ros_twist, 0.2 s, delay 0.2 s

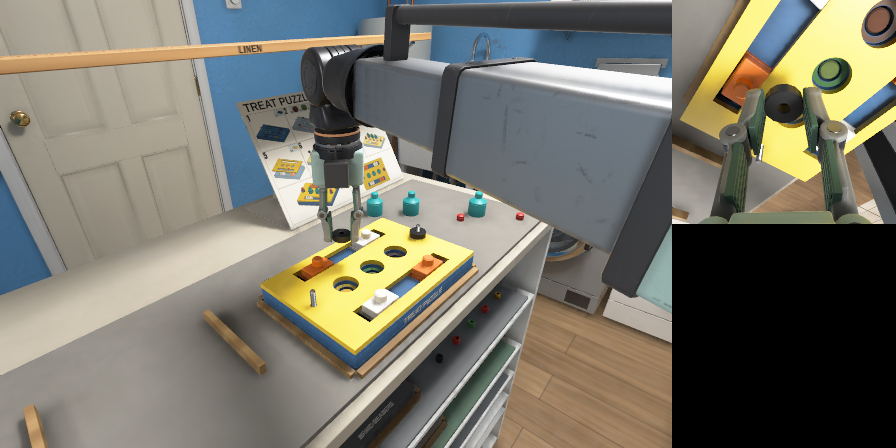R 714 -211 113, 0 -1 -100, -76 -65 0, 29. Camera 355 143 387, 64 -61 -46, -71 -71 -4

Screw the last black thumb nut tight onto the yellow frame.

twist: {linear: {x: -0.064, y: 0.153, z: -0.018}, angular: {x: -0.01, y: 0.00, z: 0.53}}
gripper: {position: 0.000}
